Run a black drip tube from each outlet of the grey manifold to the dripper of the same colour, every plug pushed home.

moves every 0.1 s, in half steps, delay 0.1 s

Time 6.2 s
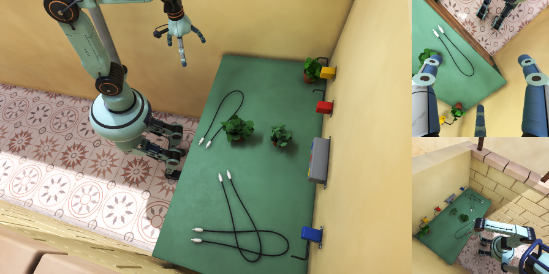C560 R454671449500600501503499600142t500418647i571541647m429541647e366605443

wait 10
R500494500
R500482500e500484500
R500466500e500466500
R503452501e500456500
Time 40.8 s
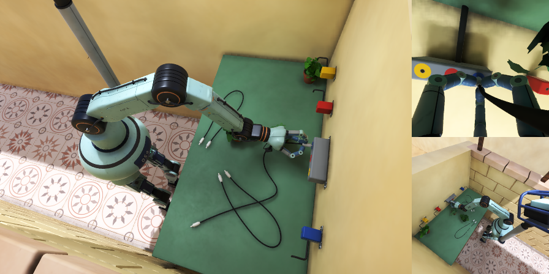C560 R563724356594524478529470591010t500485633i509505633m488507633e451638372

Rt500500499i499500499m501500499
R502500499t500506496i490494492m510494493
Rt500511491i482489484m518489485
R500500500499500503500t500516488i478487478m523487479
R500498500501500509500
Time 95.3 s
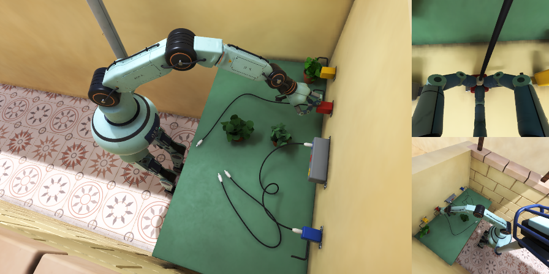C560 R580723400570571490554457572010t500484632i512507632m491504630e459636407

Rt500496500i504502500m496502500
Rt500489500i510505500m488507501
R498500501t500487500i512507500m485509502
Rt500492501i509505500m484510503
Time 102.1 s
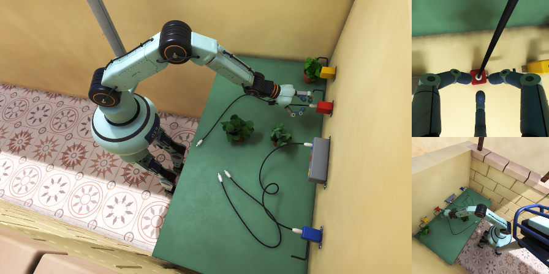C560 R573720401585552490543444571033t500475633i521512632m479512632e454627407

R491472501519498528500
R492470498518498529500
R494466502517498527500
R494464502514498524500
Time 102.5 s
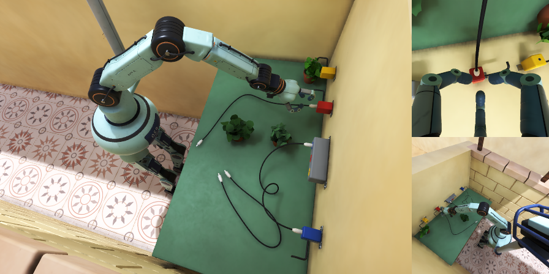C560 R570714402572569500553444564033t500476633i521512632m479512633e452623405

R494464502510498518500
R496470501506500513500
R497482499505500507500
hold
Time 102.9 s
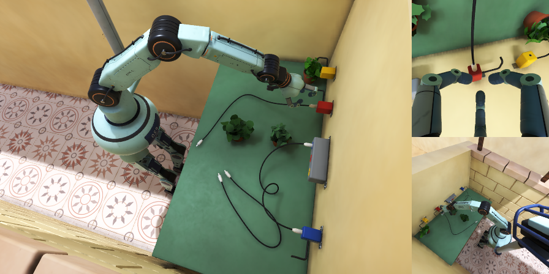C560 R569708402564577505559447560033t500476633i521512632m479512633e451621404

hold
hold
hold
R479496505501502504500
R454490507504506509500
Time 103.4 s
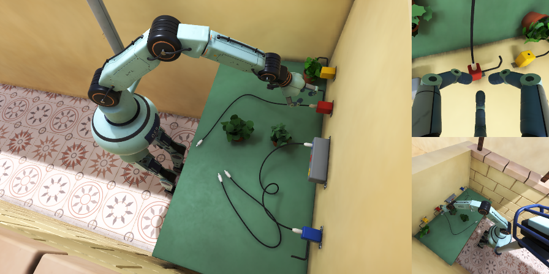C560 R569707402563577506560447560033t500476633i521512632m479512633e450620404

R427486507508510512500
R408488508511514516500
R398488507511518519500
R398492507511522519500
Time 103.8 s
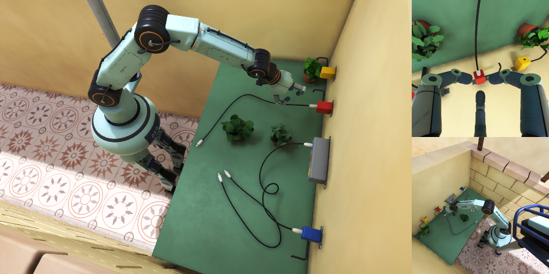C560 R555705404557582506568449553033t500476633i521512632m479512633e442611404

R397496506512524521500
R396500504512526521500
R395504502512530521500
R396506501512532521500
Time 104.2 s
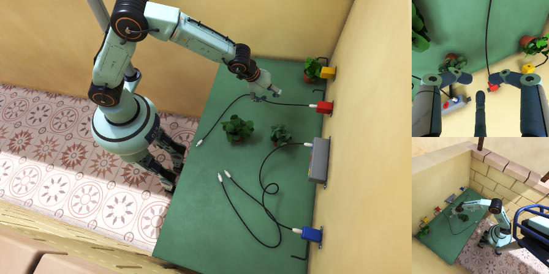C560 R532704405547588504582455535033t500476633i521512632m479512633e430600405

R398510500510536522500
R400514499508540522500
R398518497508542522500
R399522494508544522500
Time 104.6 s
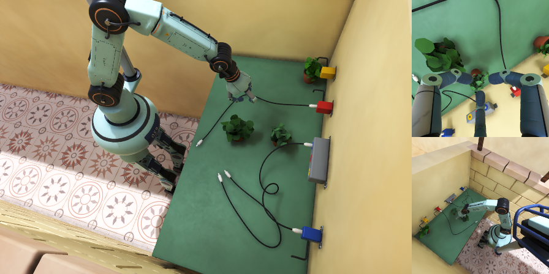C560 R507707405533595500594467505033t500476633i521512632m479512633e417591406

R401526493503548522500
R404532491501550523500
R410534489499552523500
R413538487496554522500
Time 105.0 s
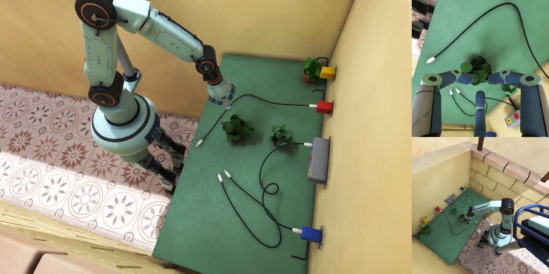C560 R488712403519598495595480475033t500476633i521512632m479512633e413589407

R418542486492554520500
R424546485489552520500
R433550483486552519500
R443552481483552517500
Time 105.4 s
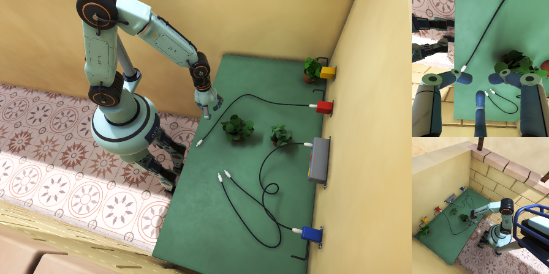C560 R469721400500599486580491440033t500476633i521512632m479512633e415590408

R451558478480550516500
R462562477477548513500
R476562475478544510500
R490556478480536506500
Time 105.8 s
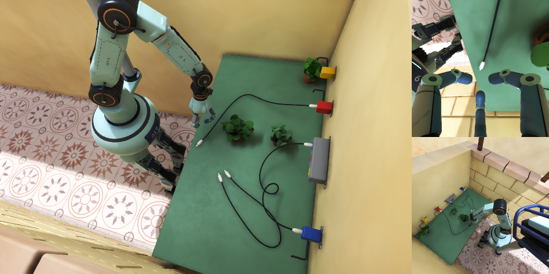C560 R458733395482595476553489416033t500476633i521512632m479512633e427597408

R499546481485526503500
R505534487489516502500
R507520493496508501500
hold
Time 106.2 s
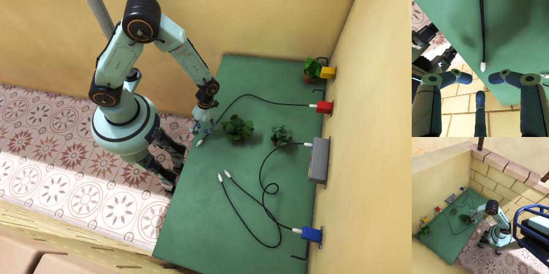C560 R457744390472591470535480408033t500476633i521512632m479512633e439607408

R500500500499500498500
hold
hold
hold
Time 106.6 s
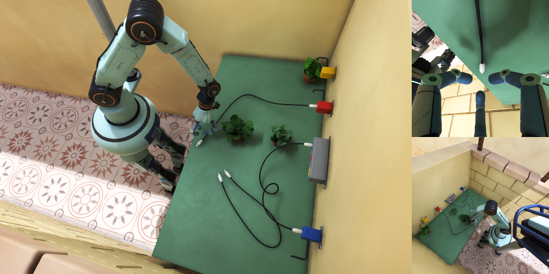C560 R457744390472591470534480408033t500476633i521512632m479512633e439607408

R493520490495500506500
R488540482486500512500
R487548477483502514500
R487544477485502513500
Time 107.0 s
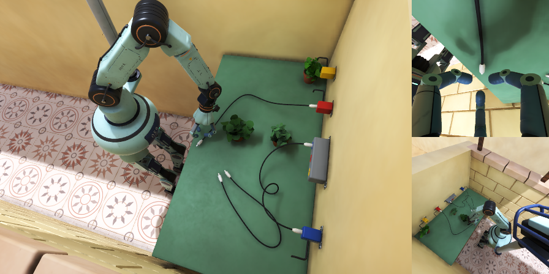C560 R456748388468588465535477409033t500476633i521512632m479512633e443612408

R488538482491500508500
R490530490
R495522496
R499518498
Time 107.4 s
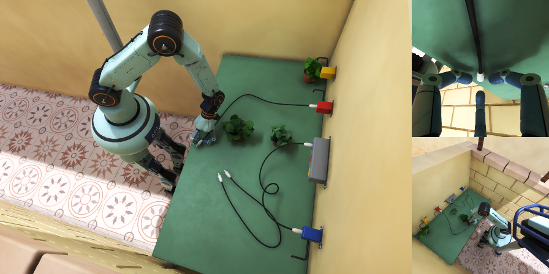C560 R453757384462583460536473411033t500476633i521512632m479512633e450621408

R500512500
hold
R502506499497500499500
Rt500498501
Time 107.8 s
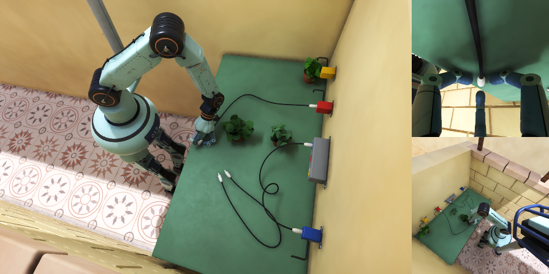C560 R452759384462584460536474411032t500477632i521513632m479512633e451622408

hold
hold
Rt500504501i496497500m504497500
hold
R503506501t500505500m504498500
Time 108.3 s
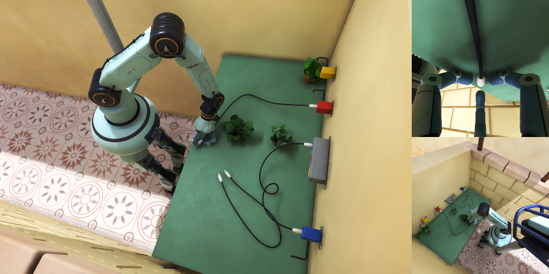C560 R453759384462583460536474411026t500479633i518511632m481510633e451622408

Rt500504500i496498500m505498500
Rt500504500i496498500m504498500
Ri496498500m504497500
Rt500504500i496498500m504497500
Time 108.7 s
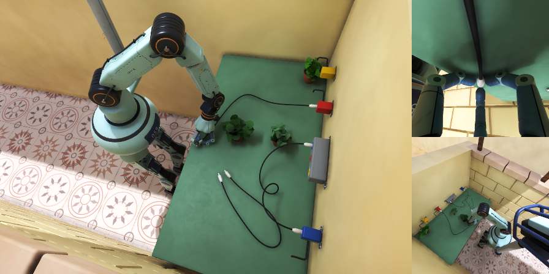C560 R453759384462583460536473411018t500483632i515509632m486509633e452622408

Rt500504500i496498500m501500500
Rt500499500i499499499m501499499
Rt500501498i497498497m504497497
Ri496497496m505496496
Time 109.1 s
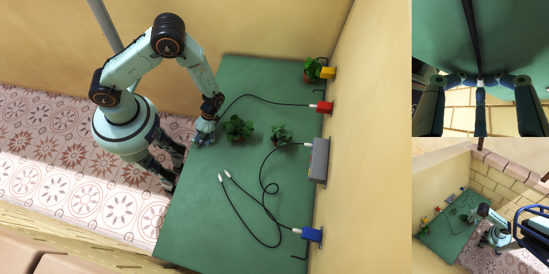C560 R453759384462583459536473411014t500485632i512508632m487508632e452623408

Rm505497498
Rm503499499
R500506500m501500500
R500508500
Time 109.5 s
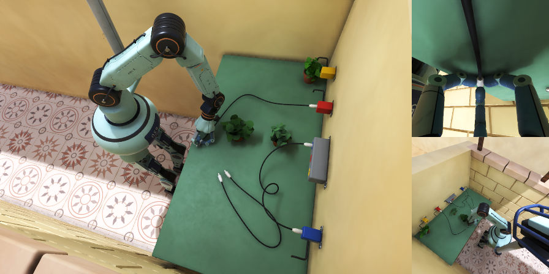C560 R453759384462583459536472411012t500485631i512508632m489506630e452623408

R500510500
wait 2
Ri497496497m501499502
hold
R500506500
R500498500
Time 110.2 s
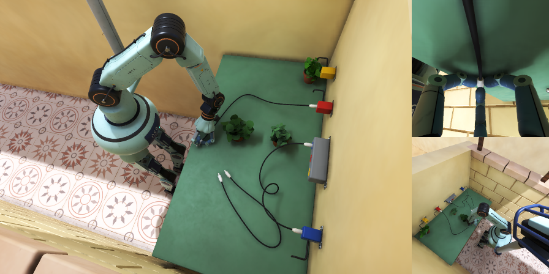C560 R453759384462583459536473411012t500485631i512508632m489507630e452623408

R500490500
R499484498t500502499i497495497m500500502
R499478498t500501499i498496498m499501501
R500472500
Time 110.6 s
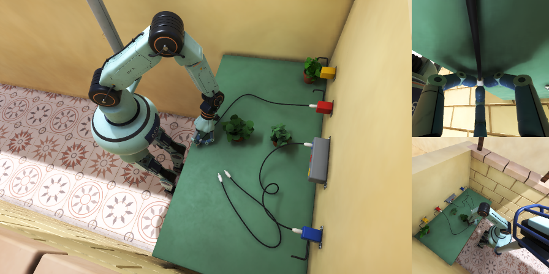C560 R453757384462583459536472411013t500484632i512507632m489506632e451621408

R500474500i498497498
Ri498498498
hold
R500500500
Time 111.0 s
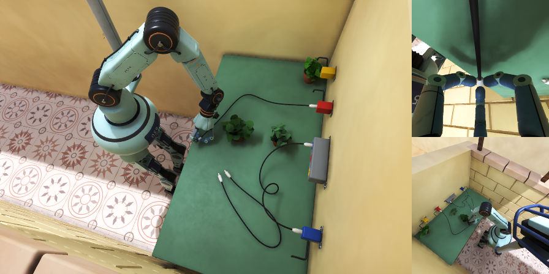C560 R453753384463583459536472411014t500484632i513507632m488507632e448617408

hold
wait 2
R501480504501500497500
R505456507502498492500
R508430509500496486500
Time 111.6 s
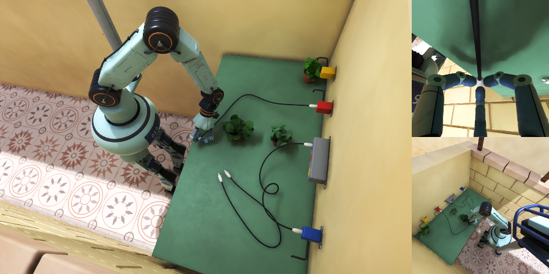C560 R453750385464584459536472411014t500484632i513507632m488507632e444613409

R511414509499496481500
R515406507502496479500
R518406505507492478500t500502499m500499500
R522406500509488477500i497497498m501499500
